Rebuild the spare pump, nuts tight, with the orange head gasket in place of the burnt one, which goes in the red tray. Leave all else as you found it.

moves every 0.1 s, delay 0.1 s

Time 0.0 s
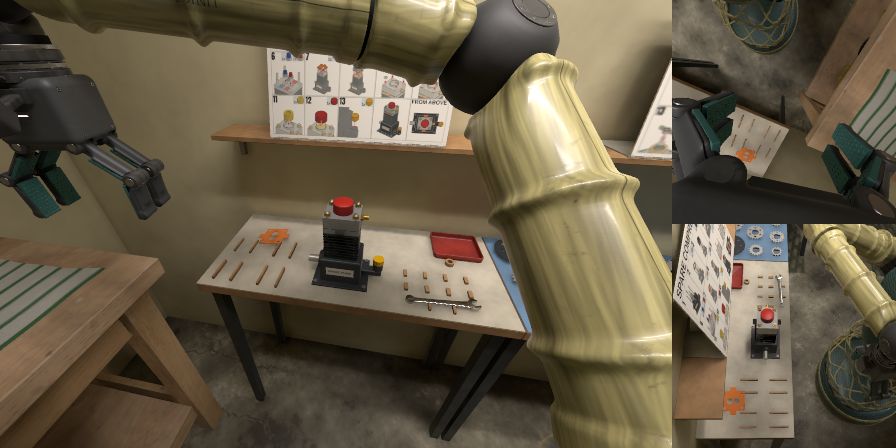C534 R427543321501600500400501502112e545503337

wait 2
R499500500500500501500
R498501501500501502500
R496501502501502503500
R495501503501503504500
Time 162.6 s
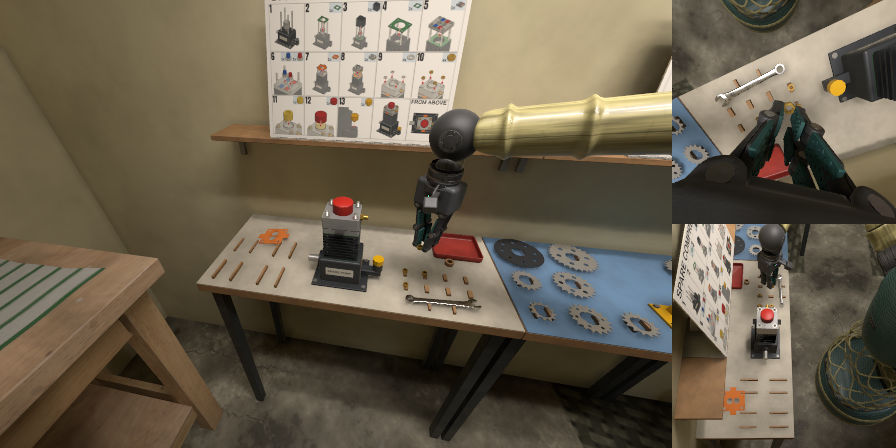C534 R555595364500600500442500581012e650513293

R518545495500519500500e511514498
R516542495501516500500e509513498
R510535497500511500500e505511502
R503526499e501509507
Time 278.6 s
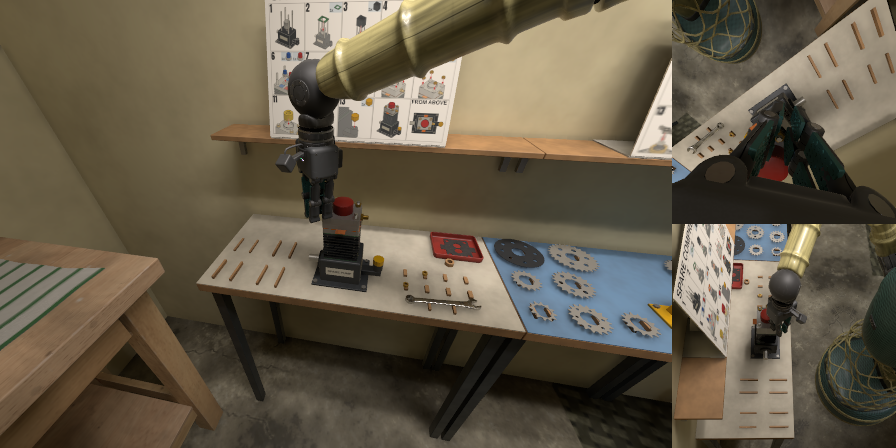C534 R491573369499600500470500596012e581471301

R500500509500552499500e463481478
R501500508500548499500e464483479
R501500505500530499500
R500500501501508499510
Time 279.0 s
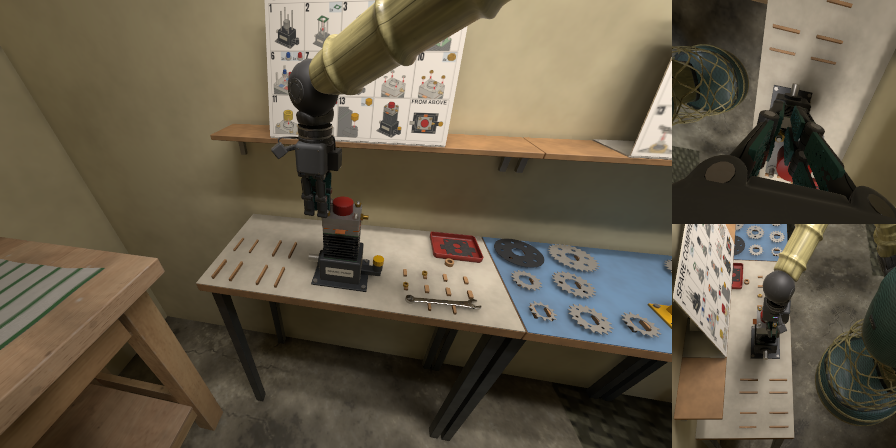C534 R491573372500600499540501592012e568465294

R499500496501481500507
R498500492501460500500e529512516
R500500491500451500500e536518521
R502500491500450500500e535520521
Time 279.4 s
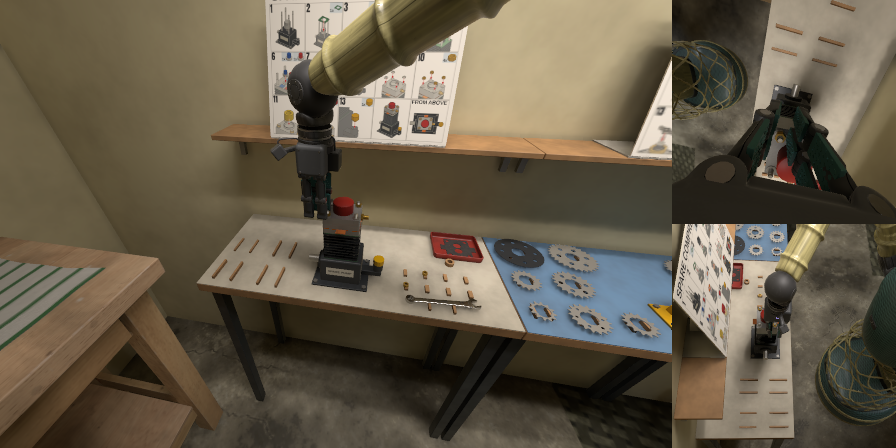C534 R491573370500600500504500600019e577469299

R502500491500450500500e534521520
R504499491501449500500e533522520
R506500493500449500500e532524520
R508500494500449500500e530526519
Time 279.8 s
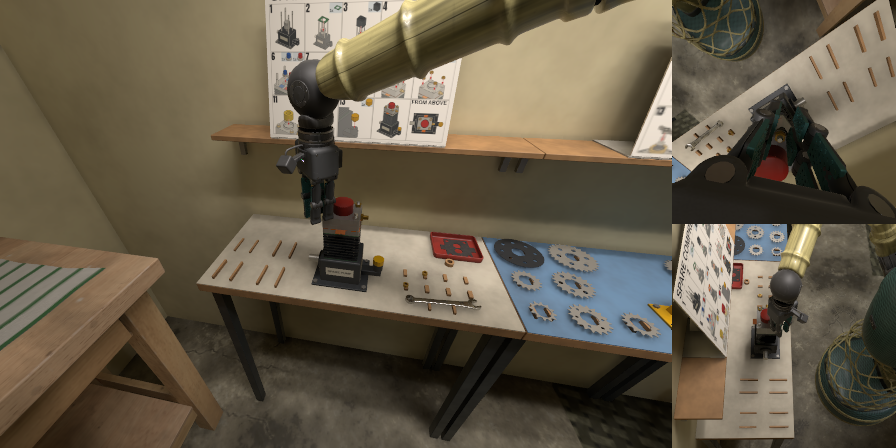C534 R492573366500600500434499575019e592479307

R508501496500450499500e528527518
R508500497500453499500e525525517
R505500498500471500500
R501500499500493500481
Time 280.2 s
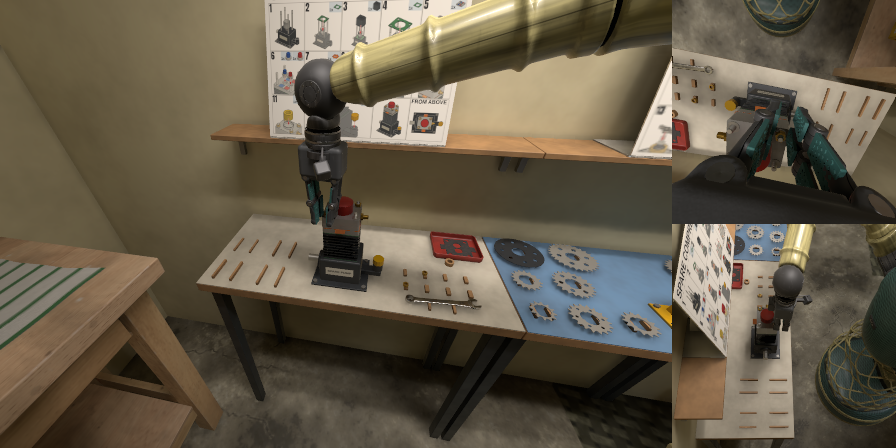C534 R496573365500600500401500514019e602488314

R495500501500520500500
R492500503499541500500e478479487
R492500504499550500500e474477485
R493500505499552500500e470475482
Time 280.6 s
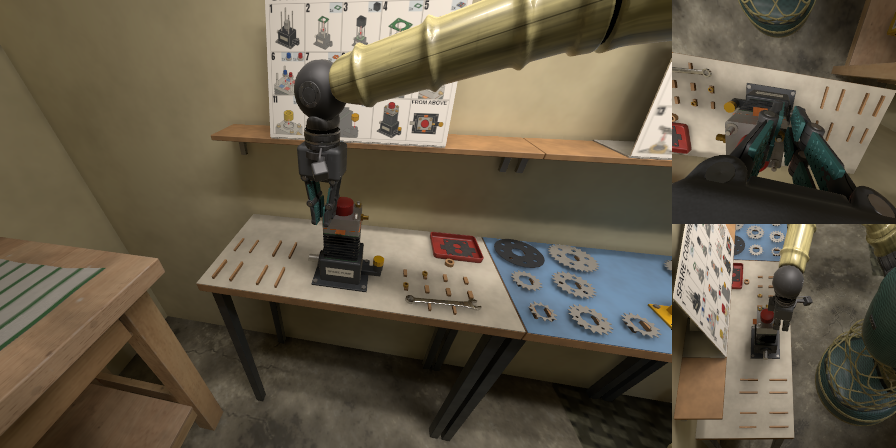C534 R493573365500600500412500548012e594482310

R494500507500552500500e468475480
R495500508500552499500e467476480
R497500509500552499500e465477480
R499500509500552499500e465478478
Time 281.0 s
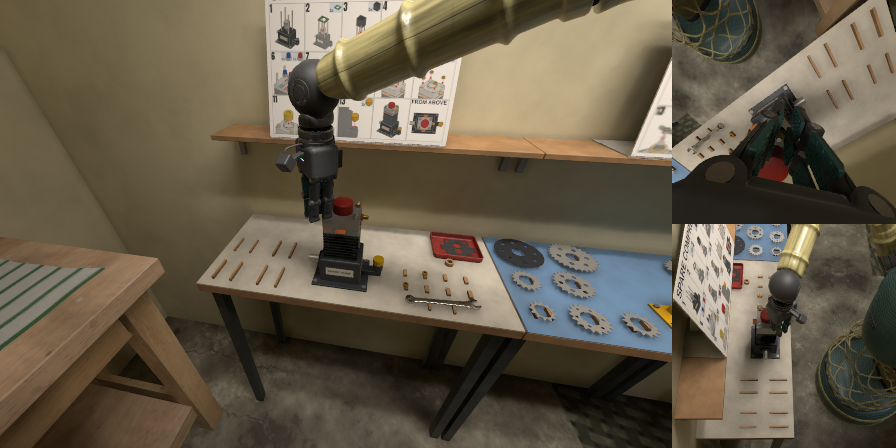C534 R491573369500600499471501596012e581472302

R501500509500551499500e464480477
R502500508500548499500e465482478
R502500505501531499500e476489485
R501500501501511499510
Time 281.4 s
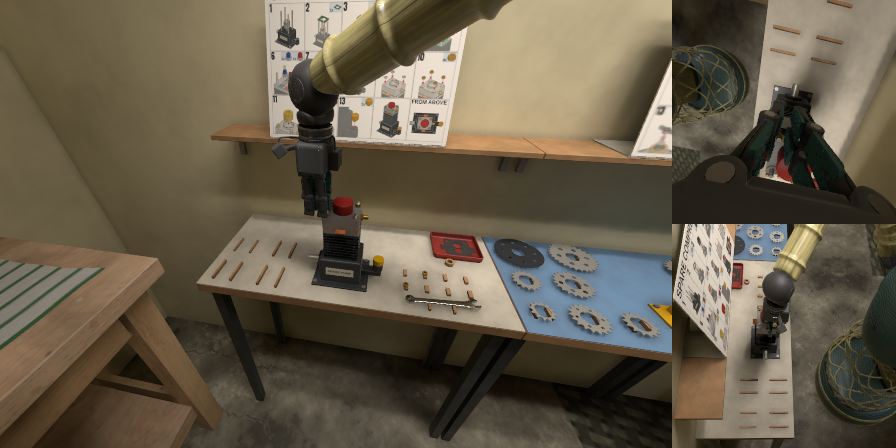C534 R491573372499600499540501592012e568465294

R500500500501502500507
hold
hold
R500500499500497499500
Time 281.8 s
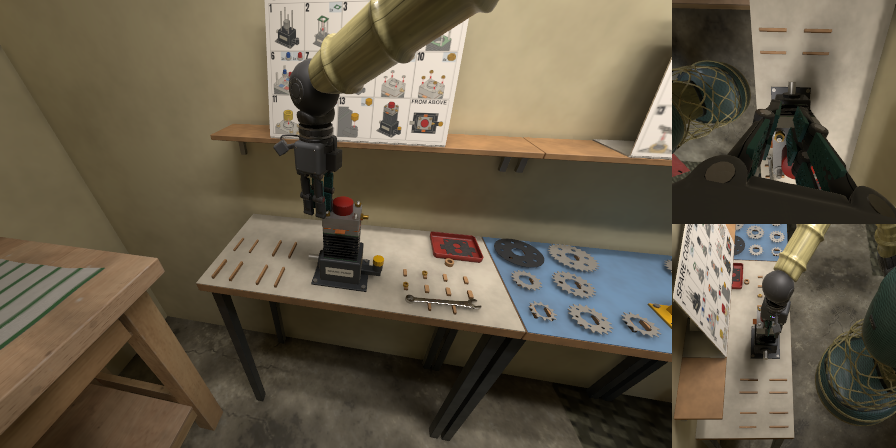C534 R491573373499600500544500590019e568465294

R500500496500484499500
R500500494500470500500e523509513
R501500494500463500500e529513517
R501500494500462500500e528515516
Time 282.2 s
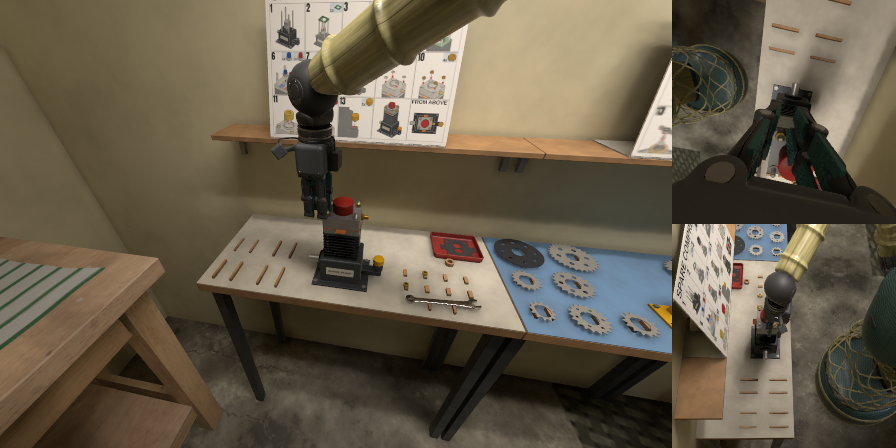C534 R491573371500600500515500599019e576468298

R500500493500461500500e526516515
R501499494500464500500e524515514
R501500497500478500500e515509509
R500501499500493500481
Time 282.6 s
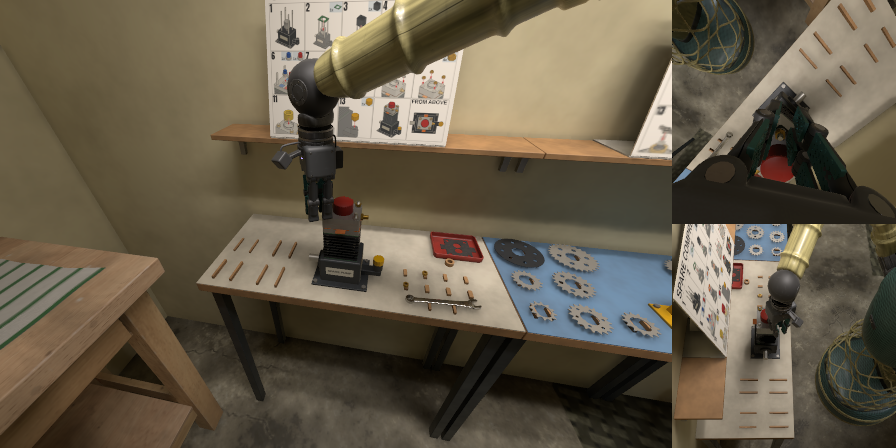C534 R492573368500600500461500592019e585474303

hold
R499499499
hold
R500499500500503500500
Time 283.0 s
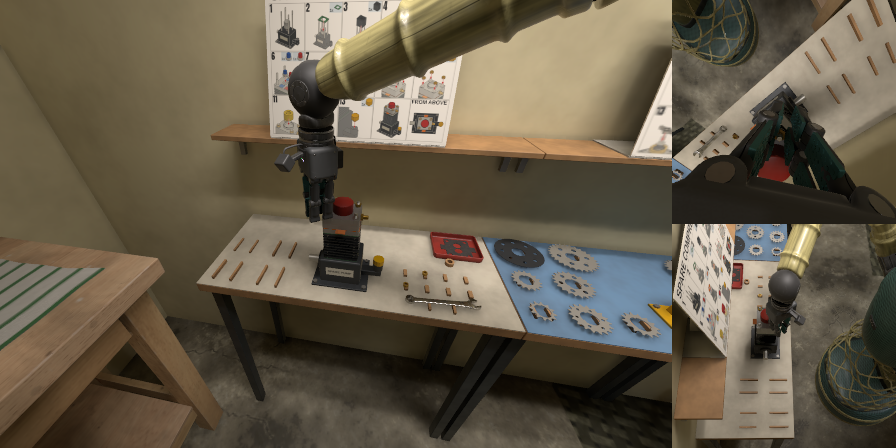C534 R492573368500600500459500591013e585474303

R499499502500519500500e489492493
R498499505499536500500
R499499507499544500500e470483482
R500499506500542499500e471484482
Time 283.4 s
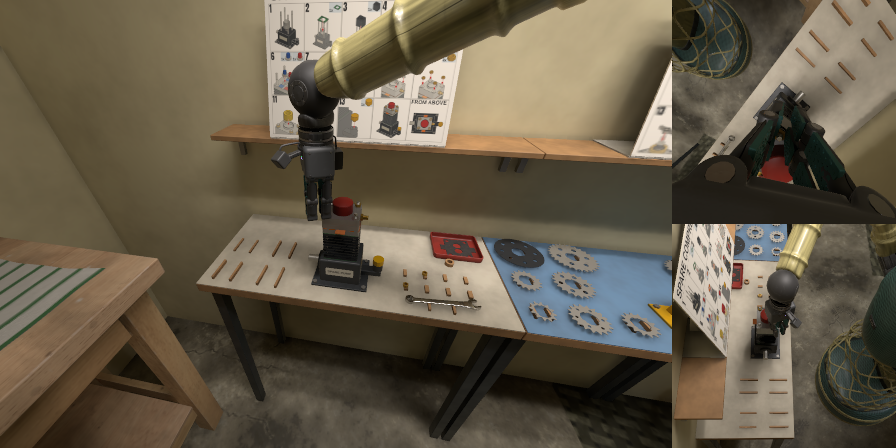C534 R491573370499600499493501600013e577469299

R500499504501527499500e481490488
Re491495494
hold
hold
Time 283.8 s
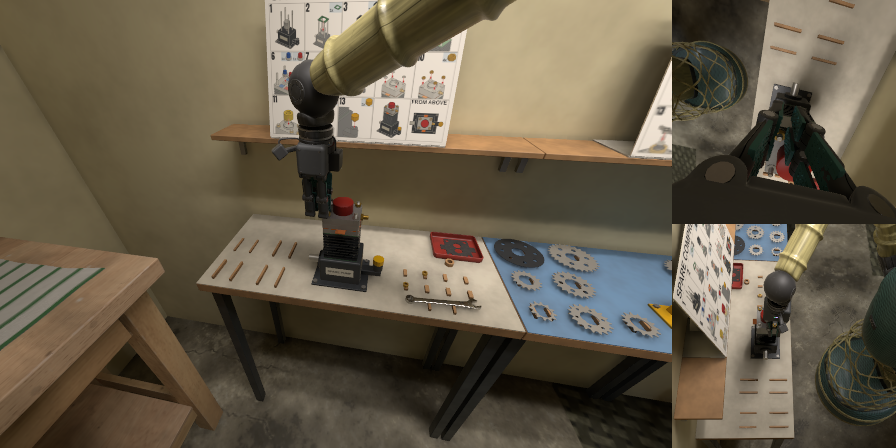C534 R491573371500600500525500597014e572467296

R498499499500501500510
R497499499500501500508
hold
hold
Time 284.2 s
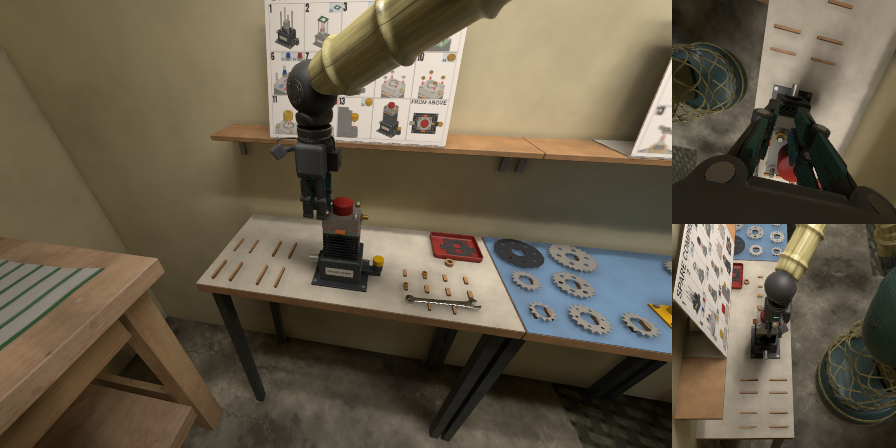C534 R491573371500600500525500597022e572467296

hold
hold
hold
R500490500
R503481499500497500505
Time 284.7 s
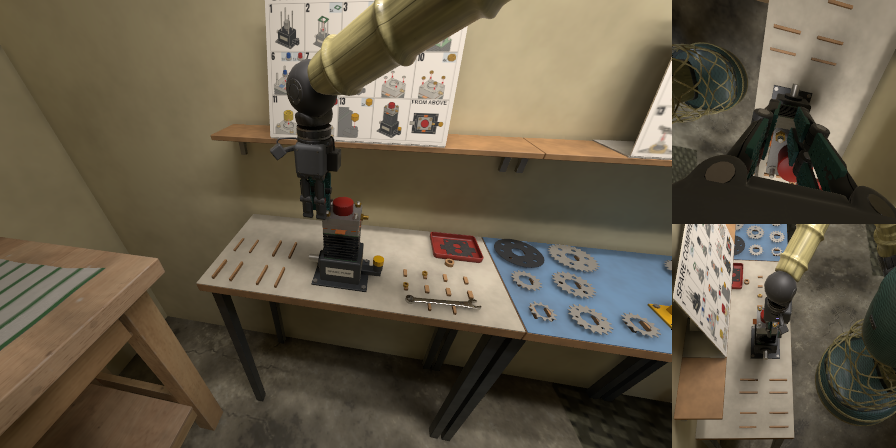C534 R491572371500600500526500597022e572466295

R516477492500485500500e528501493
R530481485500471500500e549507493
R542487481500462500500e562513494
R545493479500457500505e567519495
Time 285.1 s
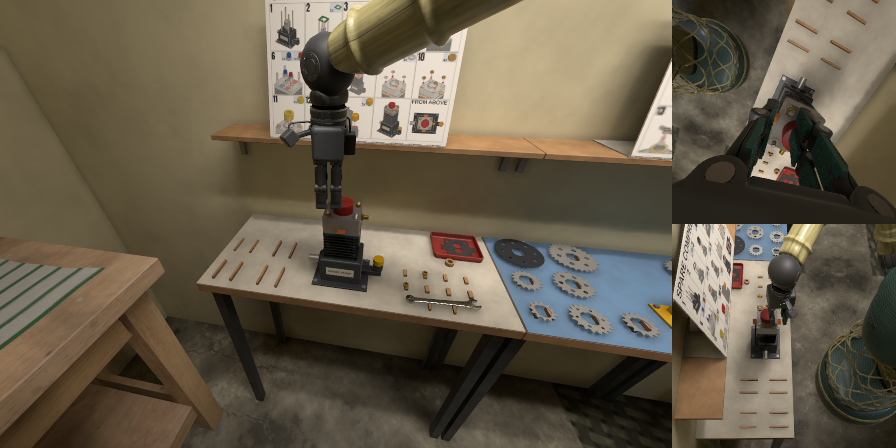C534 R502563366500600500488500599027e590468292

R543503481500454499500e565525500
R541512485500453499500e561531504
R538522490500453499500e555535509
R535530493500452499505e549538512
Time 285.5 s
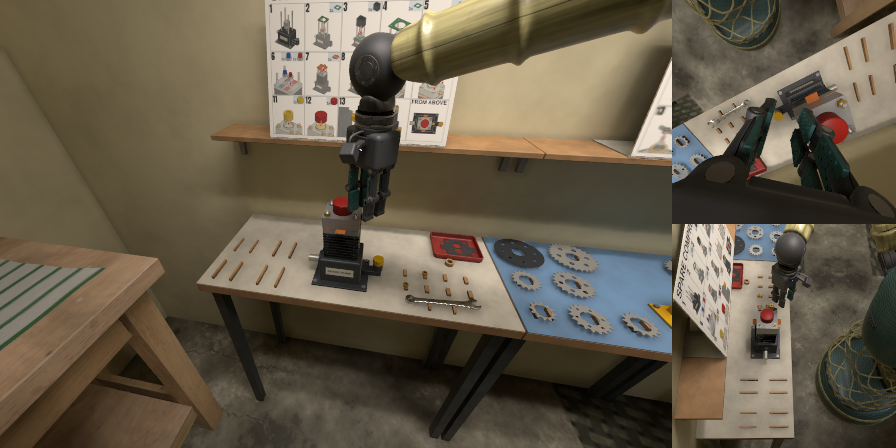C534 R520568359500600501427499568032e617481293

R530537495500453499500e542540515
R527541498500454499500e537541516
R525544501500455499500e532541516
R523546502500455499505e529541515
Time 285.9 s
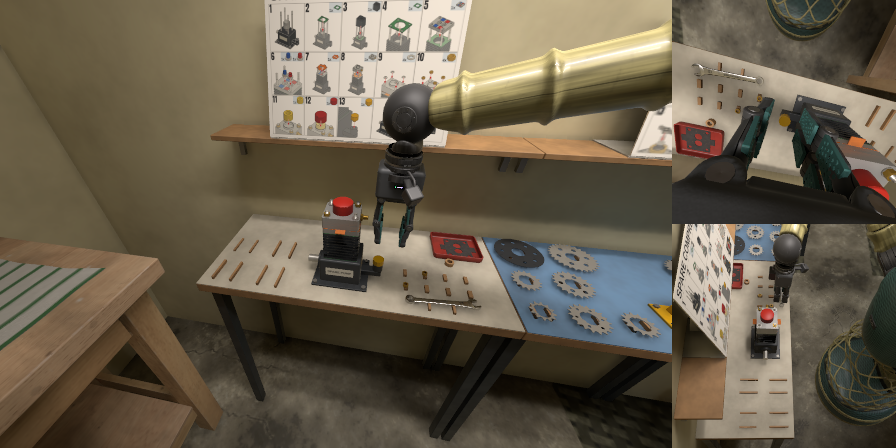C534 R532585358500600500400500505037e634499299

R522546503500454500500e525540514
R520546506500454500500e522538513
R514542514501457499500e513535517
R506537519501462499500
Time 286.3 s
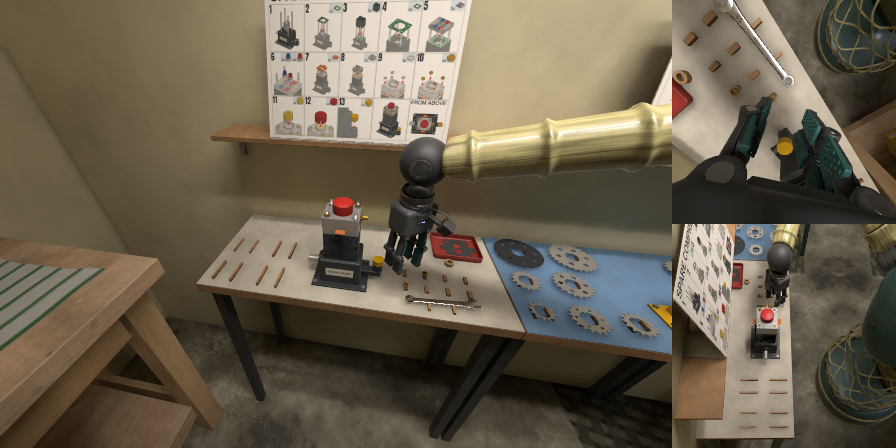C534 R540605361500600500420500441042e643516306

R501530515500477500500
R499522506500492500500
R499511501501498500500
hold
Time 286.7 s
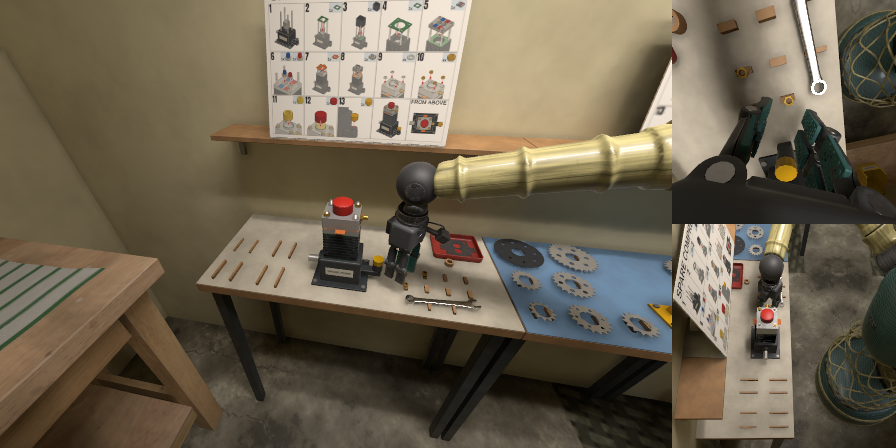C534 R541615365500600500434500425042e642521311

R500500500
hold
hold
hold
R499506499500500500479
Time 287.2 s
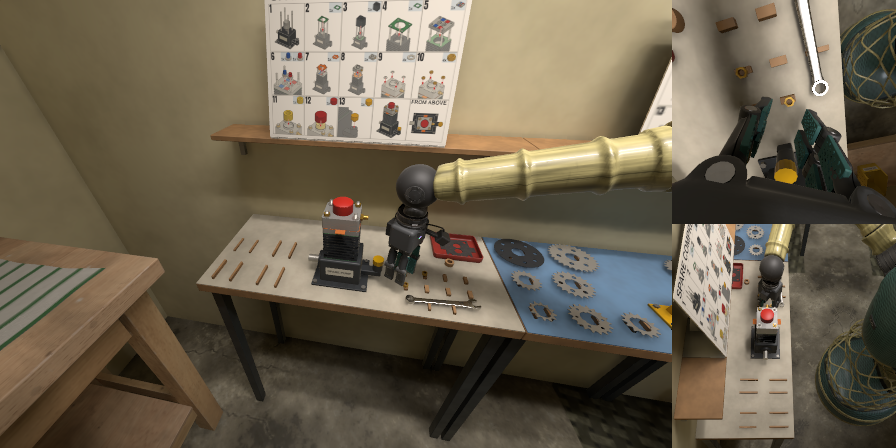C534 R541615365500600500434500425042e642521310

R499513499500499500500e500507505
R499515499e500508506
R500512500e500506504
R500507500
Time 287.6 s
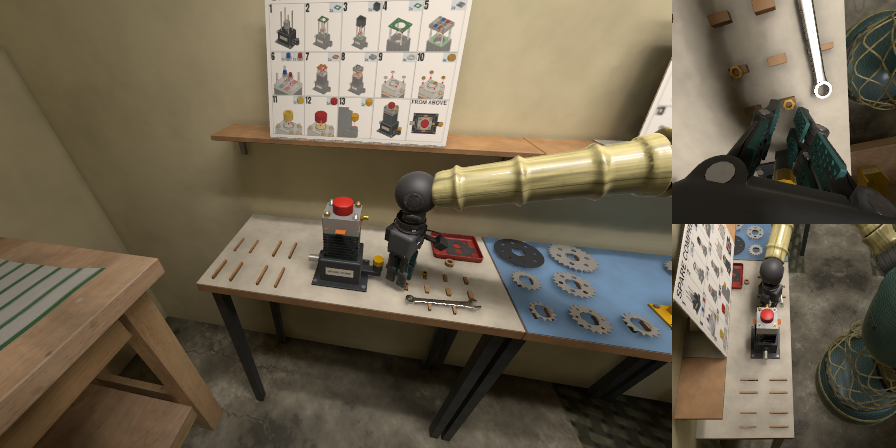C534 R541620365500600500435500424021e642524312

hold
hold
R500500500500500500479
hold
